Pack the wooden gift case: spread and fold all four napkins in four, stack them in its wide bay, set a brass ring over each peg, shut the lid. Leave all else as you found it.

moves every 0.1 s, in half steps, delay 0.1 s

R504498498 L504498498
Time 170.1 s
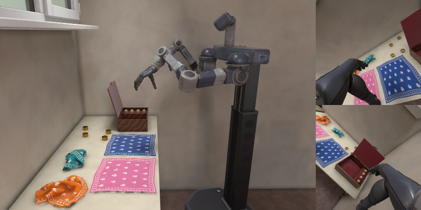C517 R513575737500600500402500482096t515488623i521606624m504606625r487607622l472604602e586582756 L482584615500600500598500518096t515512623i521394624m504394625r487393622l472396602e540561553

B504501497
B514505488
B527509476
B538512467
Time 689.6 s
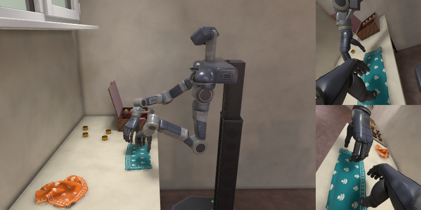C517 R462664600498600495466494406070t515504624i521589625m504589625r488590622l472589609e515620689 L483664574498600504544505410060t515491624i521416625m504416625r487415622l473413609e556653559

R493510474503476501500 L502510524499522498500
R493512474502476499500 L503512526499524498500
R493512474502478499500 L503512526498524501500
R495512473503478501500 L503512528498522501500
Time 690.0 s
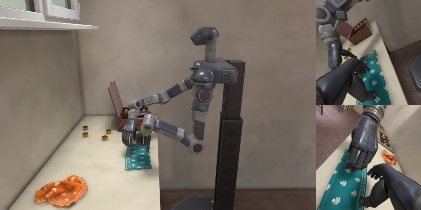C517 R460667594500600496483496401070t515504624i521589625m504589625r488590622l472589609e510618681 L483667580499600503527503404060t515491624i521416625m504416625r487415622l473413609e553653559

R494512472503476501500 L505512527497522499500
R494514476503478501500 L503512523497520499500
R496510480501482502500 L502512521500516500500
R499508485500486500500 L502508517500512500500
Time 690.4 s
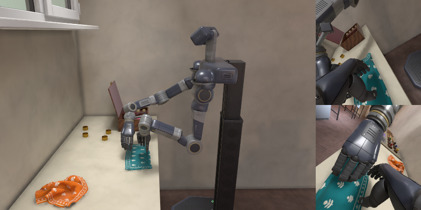C517 R459670588500600498502498400070t515504624i521589625m504589625r488590622l472589609e507615672 L483670585500600501510501401060t515491624i521416625m504416625r487415622l473413609e550652559

R501504488500492500500 L502506512498508501500
R500502496500496500500
R502500499 L504500503500502500500
L503498501
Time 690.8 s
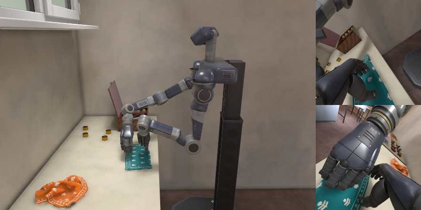C517 R458671586500600498506498400070t515504624i521589625m504589625r488590622l472589609e506615668 L483671587500600501506501400060t515491624i521416625m504416625r487415622l473413609e550652559

hold
hold
R503502501 L503502501
R504506500 L503508501
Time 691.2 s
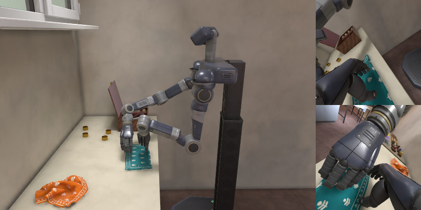C517 R458671586500600498506498400070t515504624i521589625m504589625r488590622l472589609e506615668 L483671587500600501506501400060t515491624i521416625m504416625r487415622l473413609e550652559

R504512500 L503514501
R505518497 L505518502
R505522497 L505520502
R504524500501500502500 L503524501
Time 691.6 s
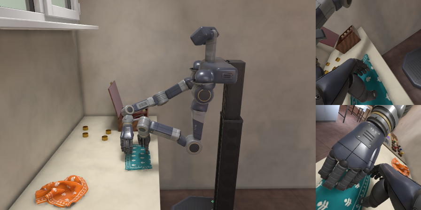C517 R459674585500600498506498400070t515504624i521589625m504589625r488590622l472589609e507616667 L484674587500600501506501400060t515491624i521416625m504416625r487415622l473413609e552652559

R503524501 L503526501
R503524501e500500491 L503524501
R503522501 L503522501
R503518501 L501520502
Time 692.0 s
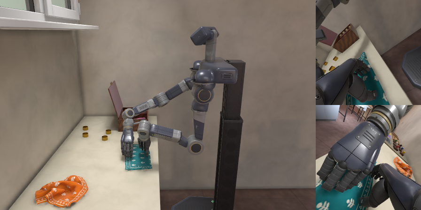C517 R459680585500600499506499400070t515504624i521589625m504589625r488590622l472589609e508617666 L484680587500600501506501400060t515491624i521416625m504416625r487415622l473413609e554652559

R503514501 L501514502
R502508499 L501508502
R503506501
L502504499
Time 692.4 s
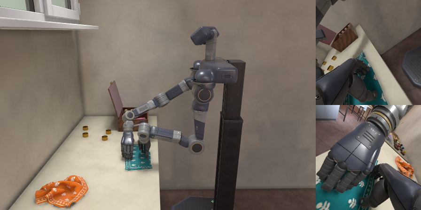C517 R459682585499600499506499400070t515503624i521589625m504589625r488590622l472589609e508618665 L484682587500600501506501400061t515492624i521416625m504416625r487415622l473413609e554652559

hold
Lt500499500
Rt500506500i500496500m500496500r500496500l500496501 Lt500494500i500505500m500504500r500504500l500504500
Rm500495500r500495500l500493500 Lm500505500r500505500
Ri500495500r500495500 Li500505500r500505500l500504500
Rt500506500i500495500m500495500r500495500l500496500 Lt500494500i500505500m500505500r500505500l500503500
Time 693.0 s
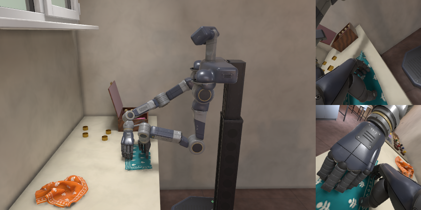C517 R459682585499600499506499400066t515505624i521586625m504586625r488586622l473584609e508618665 L484682587500600501506501400055t515489624i521419625m504419625r487419622l473417609e554652559

Rt500506500i500495500m500495500r500495500l500495500 Li500505500m500505500r500505500l500504500
Rt500507500i500495500r500495500l500494500 Li500505500r500505500
Ri500495500m500495501r500495500 Lt500495500i500505500m500505500r500505500l500504500
Rt500507501i500495500m500495501r500495500l500495500 Li500505500m500505500r500505500l500504500
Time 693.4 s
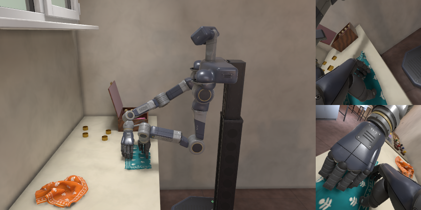C517 R459682585499600499506499400059t515507624i521581625m504582625r488580622l473577609e508618665 L484682587500600501506501400048t515487624i521424625m504423625r487425622l473421609e554652559

Ri500495500r500495500l500494500 Lt500495500r500505500
Rt500506500i500495500m500495500r500495500 Lt501495500i500504500m500504500r500505500l500504500
Ri500495500m500495500r500495500l500495500 Lt501495500i500504500m500504500r500506500l500504500
Ri500495500m500494500r500495500l500495500 Lt501495500i500504500m500504500r500506500l500504500
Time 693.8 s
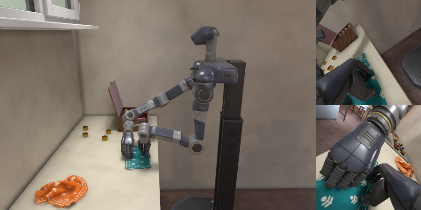C517 R459682585499600499506499400049t515511624i521574626m504577625r488573622l472571609e508618665 L484682587500600501506501400039t515483624i521429625m504429625r487432622l473426609e554652559

Rt500506500i500495500m500495500r500495500l500495500 Lt500495500i500505500m500504500r500506500l500504500
Rt500506500i500494500m500495500r500495500l500495500 Lt500495500i500505500m500504500r500506500l500504500
Rt500506500i500494500m500495500r500495500l500495500 Lt500494500i500505500m500504500r500506500l500505500
Rt500507500i500494500m500495500r500495500l500495500 Lt501494500i500505500m500505500r500506500l500505500
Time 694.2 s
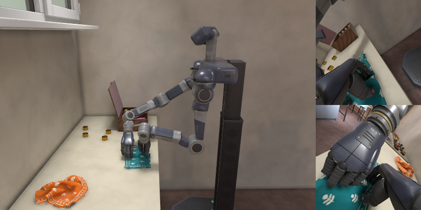C517 R459682585499600499506499400041t515514624i521568626m504572625r488568622l472565609e508618665 L484682587500600501506501400032t514480624i521432625m504433625r487439622l473431609e554652559

Rt500507500i500494500m500495500r500495500l500495500 Lt501494500i500505500m500505500r500506500l500505500
Rt501507500i500494500m500495500r500495500l500495500 Lt501494500i500505500m500505500r500506500l500506500
Rt501508500i500494500m500495500r500495500l500495500 Lt500494500i500506500m500505500r500506500l500506500
Rt501508500i500493500m500495500r500495500l500495500 Lt500494500i500506500m500505500r500506500l500506500
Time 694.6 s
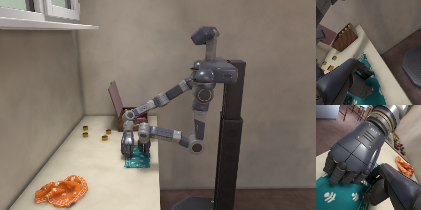C517 R459682585499600499506499400031t515517625i521562626m504565625r488562622l472559609e508618665 L484682587500600501506501400022t515475625i521437626m504439625r487446622l472437610e554652559

Rt500508500i500493500m500495500r500495500l500495500 Lt500494500i500506500m500505500r500506500l500506500
Rt500509499i500493499m500495500r500495500l500495500 Lt500494500i500507499m500505500l500506500
Rt500509499i500492499m500495500r500495500l501495500 Lt500494500i500507499m500505500l500506500
Rt500509500i500493499m500495500r500495500l501495500 Lt500494500i500507499m500505500l500506500
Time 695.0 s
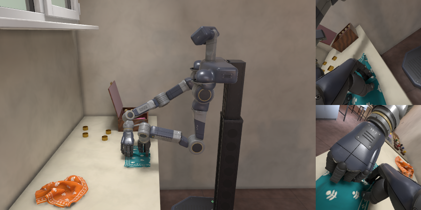C517 R459682585499600499506499400019t514523625i521554626m504559625r488556622l472553609e508618665 L484682587500600501506501400009t515469625i521443626m504445625r487452622l472445610e554652559

Rt501507500i500494499m500495500r500495500 Lt500493500i500505500m500505500l500505500
Rm500495500r500494500 Lt500493500i500505500m500505500
Rt501503499i500497499m500495500r500495500 Lt500492499i500505499m500505500
Rm500495500 Lt501488497m500503499
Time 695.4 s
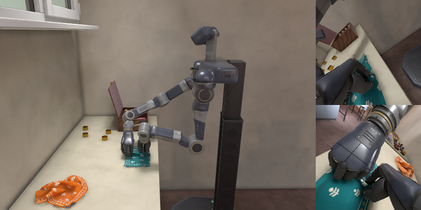C517 R459682585499600499506499400009t514527625i521548625m504553625r488549622l473549609e508618665 L484682587500600501506501400001t515465626i521449626m504450626r487453622l472450610e554652559

Rm500495500 Lt503472489i498513495m501508496
Rt501505500m500497500 Lt505459479i497520490m502511493
Rt502520495i499492496m501497498 Lt506456476i497523489m502513493
Rt504534488i498485493m501494496 Li498523488
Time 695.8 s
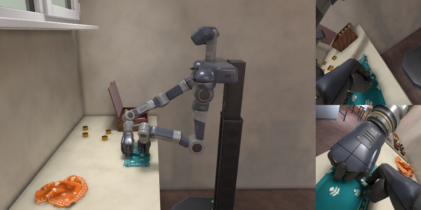C517 R459682585499600499506499400006t515527625i521547625m504549625r488547622l473549609e508618665 L484682587500600501506501400000t515463625i521450626m502451625r487453622l472451610e554652559

Rt505543479i497479489m501491494 Lm503511494
R501506502t505540480 Lt506456476m503512493
Lm502513493
Rt505540480m501490496
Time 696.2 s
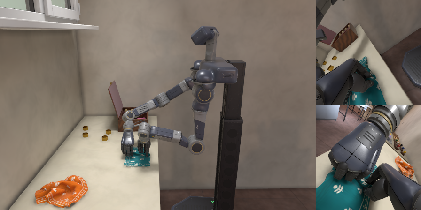C517 R459682585500600499506499400000t515532624i521546624m504548624r488547622l473549609e508618665 L484682587499600501506501400000t515462625i521449626m504451626r487453622l472451610e554652559

Rt505541480
Rm501490495
Rt505541479m499490494
Rm499489494
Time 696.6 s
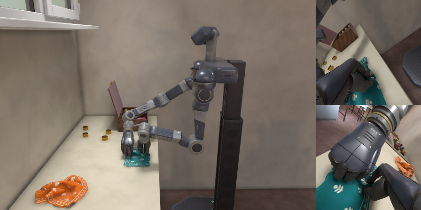C517 R459682585500600499506499400000t515533624i521547624m506548625r488547622l473549609e508618665 L484682587499600501506501400000t515462625i521449626m504451626r487453622l472451610e554652559

hold
hold
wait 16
R501500502 L503500501
R501492502 L503492501
